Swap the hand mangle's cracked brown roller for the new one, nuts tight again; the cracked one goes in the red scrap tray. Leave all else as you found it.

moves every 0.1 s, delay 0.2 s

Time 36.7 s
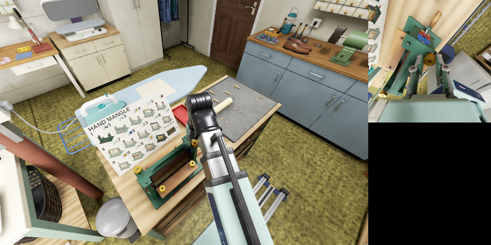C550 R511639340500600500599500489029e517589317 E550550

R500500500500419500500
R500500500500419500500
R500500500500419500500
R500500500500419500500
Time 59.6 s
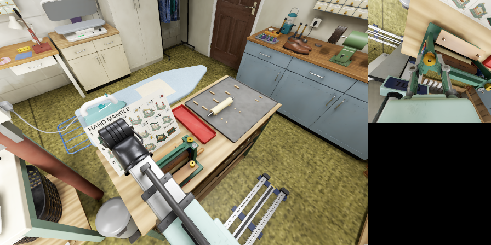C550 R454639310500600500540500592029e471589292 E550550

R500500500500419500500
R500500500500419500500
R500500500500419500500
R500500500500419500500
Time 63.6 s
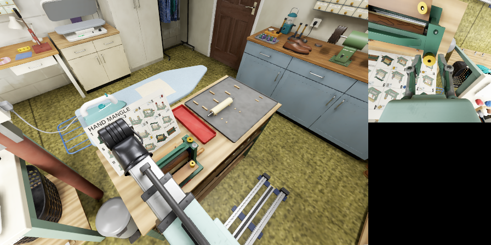C550 R454639310500600500444500417039e471589292 E550550

R500500500500463500500
R500500500500440500500
R500500500500426500500
R500500500500421500500
R500500500500420500500
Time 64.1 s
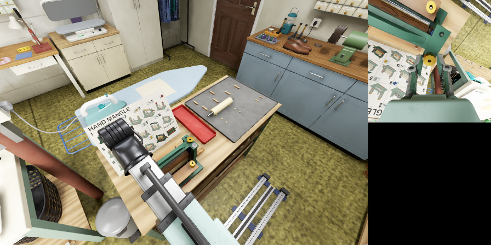C550 R454639310500600500472500404029e471589292 E550550

R500500500500419500500
R500500500500419500490
R500500500500419500500
R500500500500419500500
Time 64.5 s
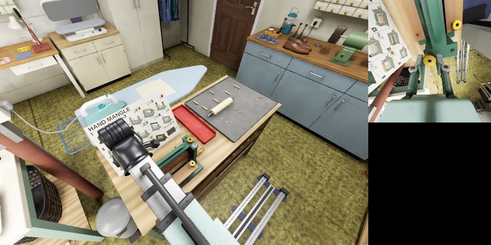C550 R454639310500600500556500417029e471589292 E550550

R500500500500419500500
R500500500500419500500
R500500499500419499500
R500500499500419499500
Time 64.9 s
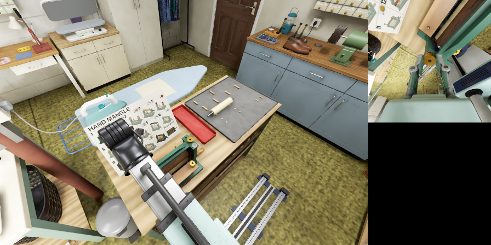C550 R454639310500600500600500493029e471589292 E550550

R500500500500419499500
R500500500500419499500
R501500500500420499500
R501500500500420499500
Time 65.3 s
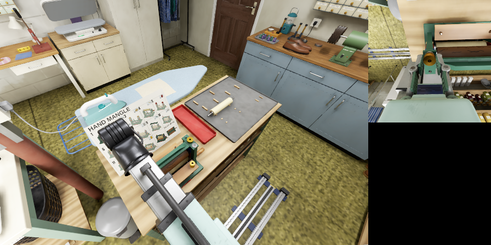C550 R454639310500600500567500574029e471589292 E550550

R501500500500419500500
R501500500500419500500
R500500500500419500500
R500500500500419500500
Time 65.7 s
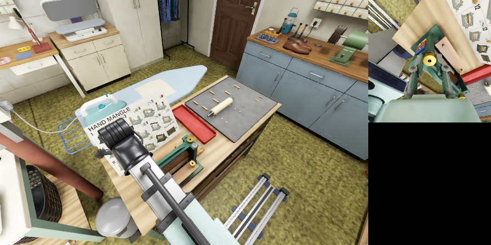C550 R454639310500600500496500600029e471589292 E550550

R500500500500419500500
R500500500500419500500
R500500500500419500500
R500500500500419500500
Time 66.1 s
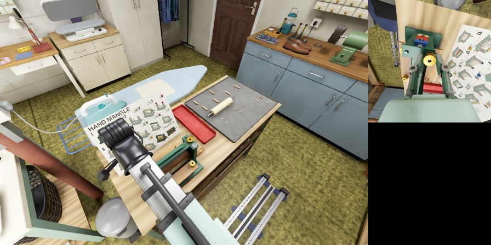C550 R454639310500600500419500559029e471589293 E550550

R500500500500446500511
R500500500500494500500
R500500500500540500500
R500500500500567500500
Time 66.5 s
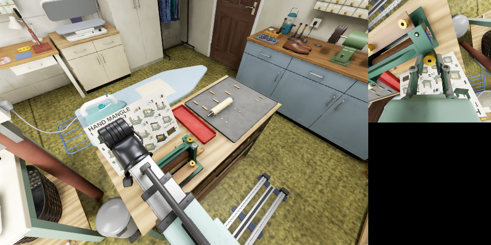C550 R454639310500600500406500466029e471589292 E550550

R500500500500577500500
R500500500500580500500
R500500500500581500500
R500500500500581500500
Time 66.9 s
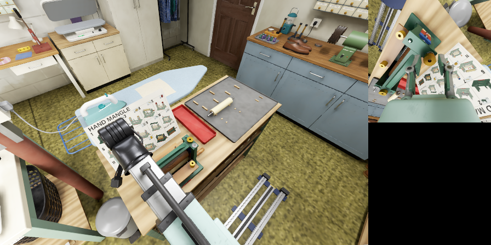C550 R454639310500600500402500520040e471589292 E550550

R500500500500581500500
R500500500500581500500
R500500500500581500500
R500500500500580500500
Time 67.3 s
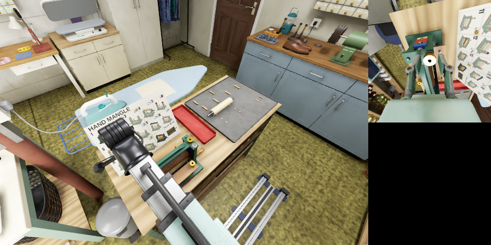C550 R454639310500600500455500589040e471589292 E550550

R500500500500580500500
R500500500500580500500
R500500500500581500500
R500500500500581500500
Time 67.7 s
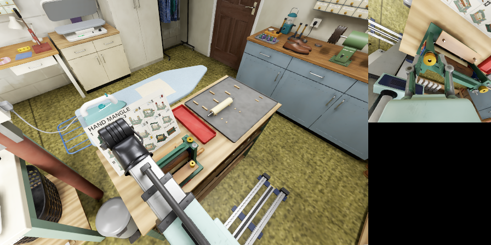C550 R454639310500600500541500591040e471589292 E550550

R500500500500581500500
R500500500500581500500
R500500500500581500500
R500500500500581500500
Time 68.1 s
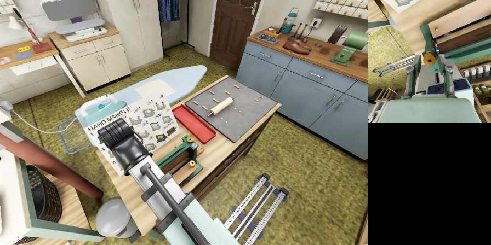C550 R454639310500600500597500524040e471589292 E550550

R500500500500581500500
R500500500500581500500
R500500500500580500500
R500500500500580500500
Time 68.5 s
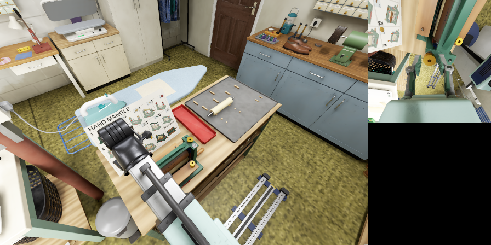C550 R454639310500600500586500448040e471589292 E550550

R500500500500581500500
R500500500501581500500
R500500500501568500500
R500500500501543500500
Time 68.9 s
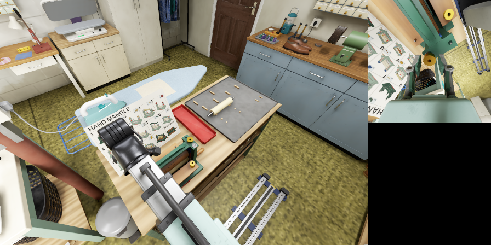C550 R454639310500600500502500400040e471589293 E550550

hold
hold
hold
hold
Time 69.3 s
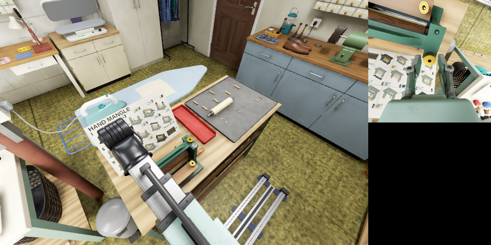C550 R454639310500600500447500415040e471589292 E550550

R500500500500475500481
R500500500499450500500
R500500500499430500500
R500500500499423500500
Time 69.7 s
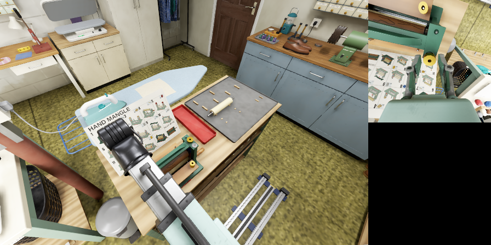C550 R454639310500600500445500416040e471589292 E550550

R500500500500420500500
R500500500500419500500
R500500500500419500500
R500500500500419500490
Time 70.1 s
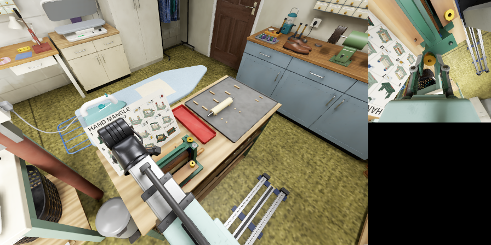C550 R454639310500600500526500403027e471589292 E550550

R500500500500419500500
R500500500499419500500
R500500499499419500500
R500500499500419500500
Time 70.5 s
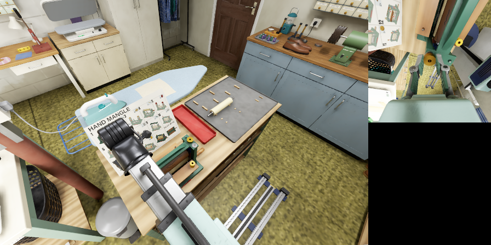C550 R454639310500600500592500460027e471589292 E550550

R500500499500419500500
R500500499500419500500
R500500500500419499500
R501500500500419499500
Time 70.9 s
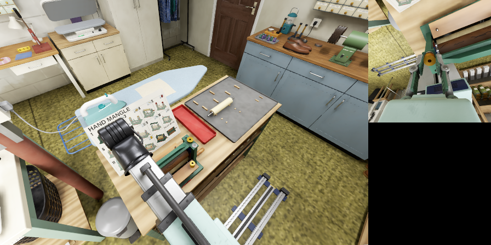C550 R454638310500600500588500547027e471589292 E550550

R501500500500419499500
R501500500500420499500
R501500500500420499500
R501500500500419500500
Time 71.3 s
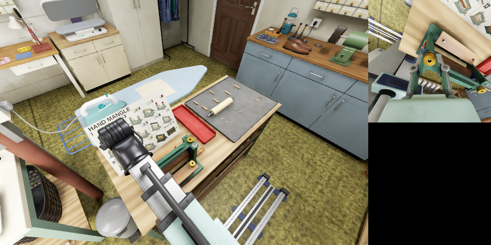C550 R454638310500600500518500598027e471589292 E550550

R501499500500419500500
R500499500500419500500
R500499500500419500500
R500499500500419500500
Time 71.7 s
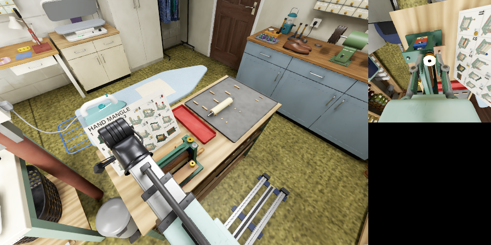C550 R454638310500600500434500575027e471589293 E550550

R500499500500419500500
R500499500500424500500
R500499500500444500500
hold
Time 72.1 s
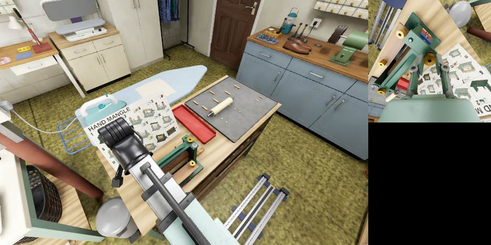C550 R454638310500600500400500495027e471589293 E550550

hold
hold
R500500500500499500500
hold
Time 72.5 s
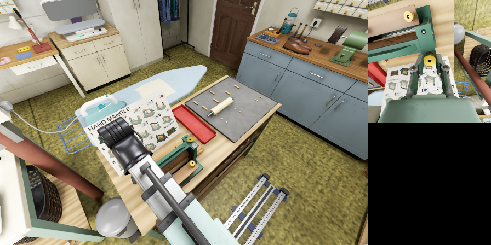C550 R454638310500600500414500449027e471588293 E550550

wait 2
R500495500
R500490499
R503487497
R506488493
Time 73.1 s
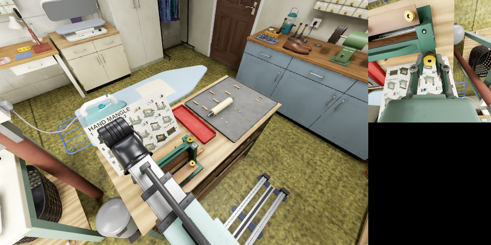C550 R454637310500600500414500448027e471588293 E550550

R509492490
R511496487
R511501487
R511506488
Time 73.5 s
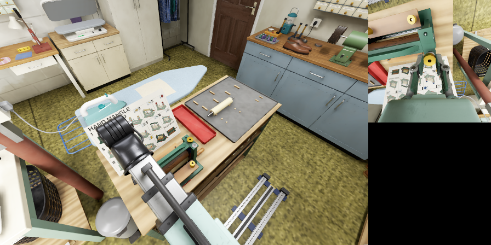C550 R456634308500600500414500448027e472585291 E550550

R507511492
R504515495
R501515498
R500513499
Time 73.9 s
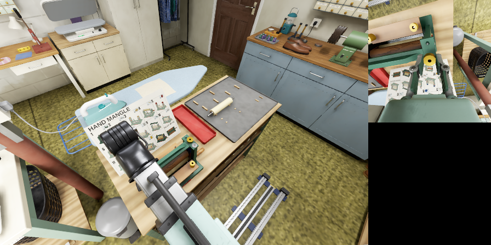C550 R459635304500600500414500448027e475587287 E550550

R500509500
R500507500
hold
hold
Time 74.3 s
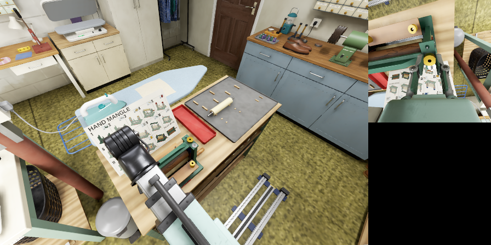C550 R459640304500600500414500448027e476590287 E550550

hold
R500500500500500500513
hold
hold
hold
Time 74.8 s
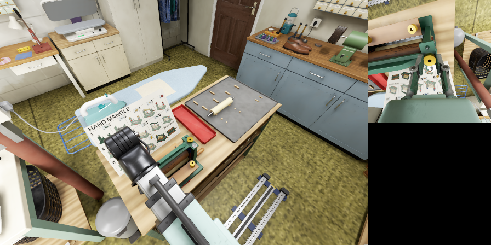C550 R459641304500600500414500448027e476591287 E550550

hold
hold
R500494500
R501487501500501500494
R507478506500508500500
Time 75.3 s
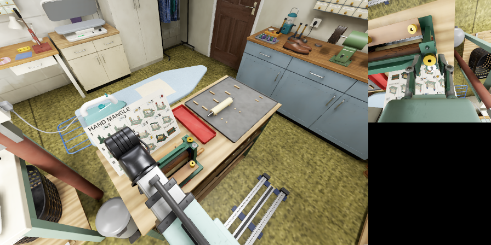C550 R459641304500600500414500448040e476591287 E550550

R514473513500519500500
R526474524500535500500
R536479533500548500500
R541486537500557500500
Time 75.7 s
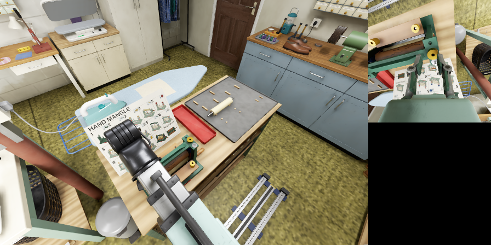C550 R462634306500600500409500458034e477587288 E550550

R541492536500561500500
R536498532500562499500
R531502528500561499500
R524508521500554499500
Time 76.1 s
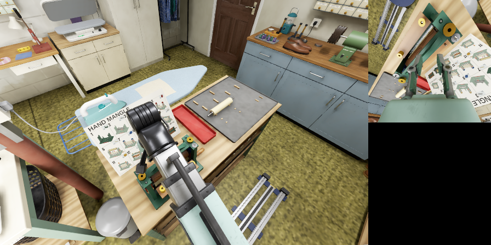C550 R474629317499600500402499519034e487582297 E550550

R516512514501544499500
R509513508501528499500
R504510504
R502506501500505500500
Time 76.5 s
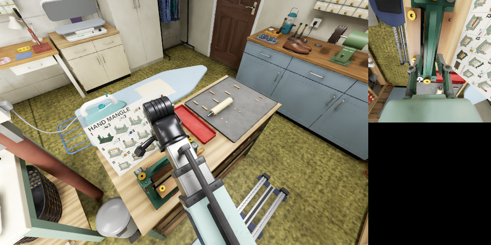C550 R482632324500600500429500570034e494583304 E550550

hold
hold
hold
R499506500
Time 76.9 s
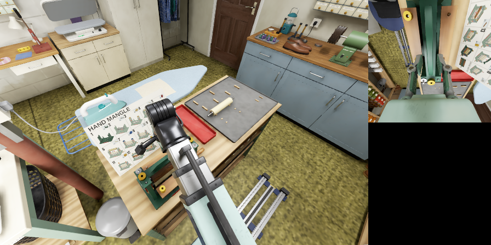C550 R483634325500600500435500576034e494585304 E550550

R499512500
R499517500
R500519500
R500516500
R500512500
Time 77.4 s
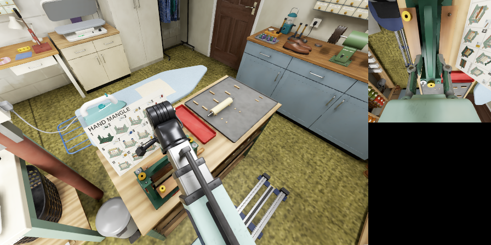C550 R483637325500600500434500576034e494588304 E550550

hold
hold
hold
R500500500500500500466
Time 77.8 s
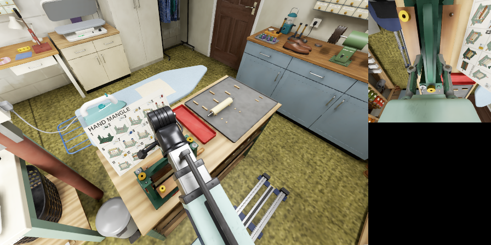C550 R483641325500600500434500576034e494591304 E550550

hold
hold
R500501500
hold
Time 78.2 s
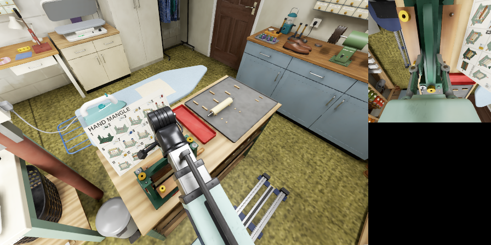C550 R483641325500600500434500576028e494591304 E550550

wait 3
R500494500
R501487500
R501478500
R501470500
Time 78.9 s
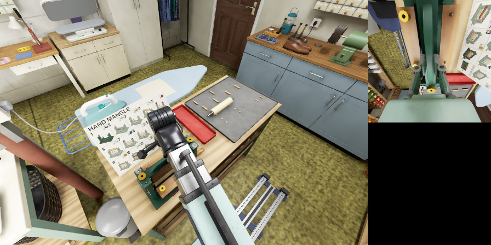C550 R483641325500600500435500576016e494591304 E550550

R504463503
R509463507
R522469517
R533479526
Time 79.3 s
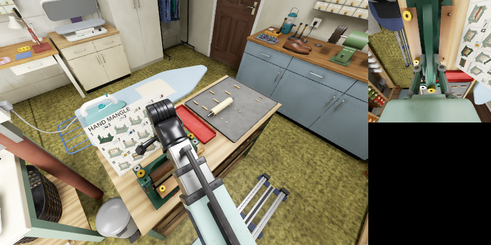C550 R483633325500600500434500576016e495586304 E550550

R542488534
R547494537
R548497537
R548498537
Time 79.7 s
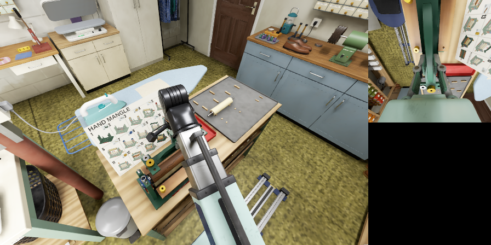C550 R494627333499600499434500575016e502579311 E550550

R548499537
R548499537
R548499537
R548498537
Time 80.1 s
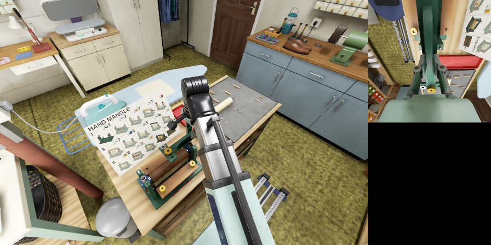C550 R507627344499600499434500575016e514579322 E550550

R548498538
R548499538
R547502538
R547505537
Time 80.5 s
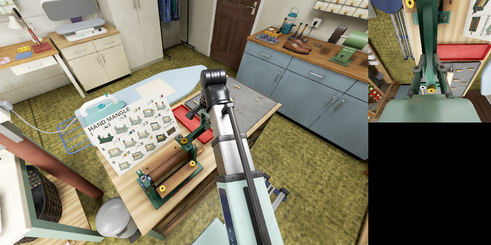C550 R525628358499600500434500575016e527579333 E550550

R547508536
R546511535
R545515535
R544518534
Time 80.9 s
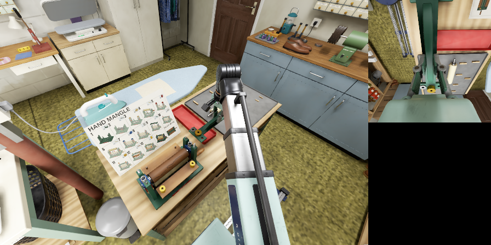C550 R540631370500600500434500575016e539581345 E550550

R543521534
R543523533
R542524533
R542525532
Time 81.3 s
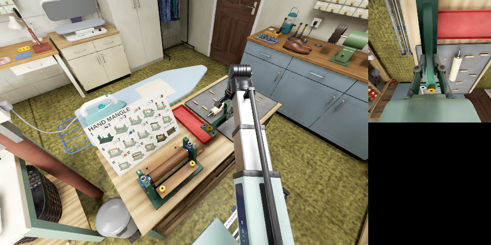C550 R554638381500600500434500575016e551586356 E550550

R542525532
R541525532
R542524533
R542524533
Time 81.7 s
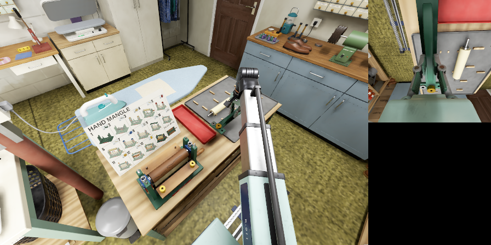C550 R568648392500600500434500575016e563594366 E550550

R542524533
R542524532
R542524532
R542524532
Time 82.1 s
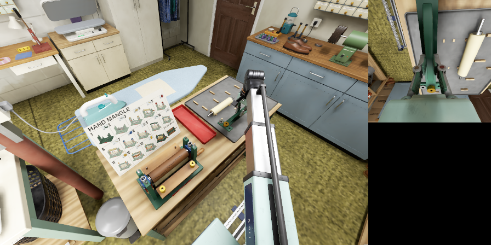C550 R581657403500600500434500576016e575602377 E550550

R541524532
R540524532
R538523529
R535522527
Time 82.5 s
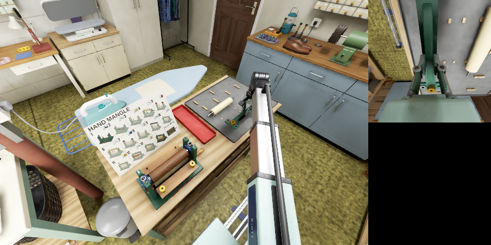C550 R594665415500600500434500575016e587609389 E550550

R530521523
R525520519
R518521514
R513519510
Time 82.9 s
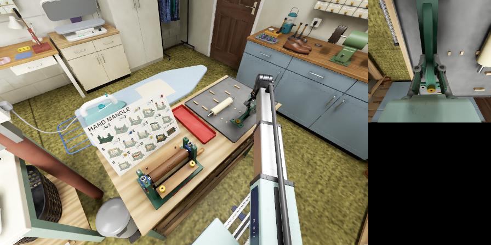C550 R604673423500600500434500575016e597616399 E550550

R508517506
R504514502
R501509500
R500504499
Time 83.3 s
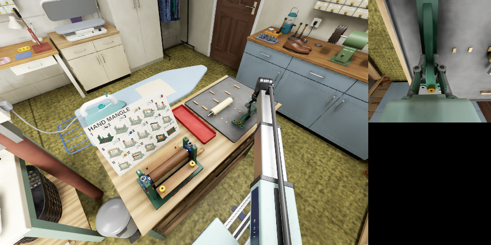C550 R609682427500600500434500575016e602623403 E550550

hold
hold
R500501499500499500519
hold
hold
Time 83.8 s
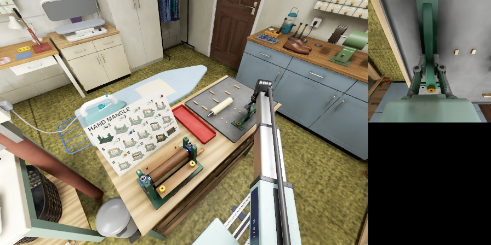C550 R611685426500600500434500576016e603628402 E550550

hold
hold
hold
R500493500
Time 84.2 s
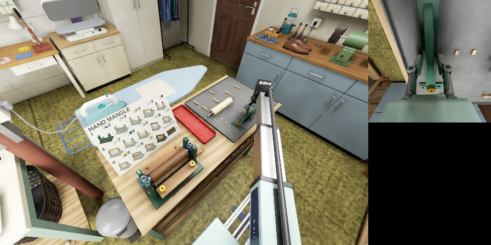C550 R611686426500600500434500575035e603628402 E550550

R498484499500501500503
R491471494500502500500
R480463486500504500500
R463460475500509500500
R448461464500513500500
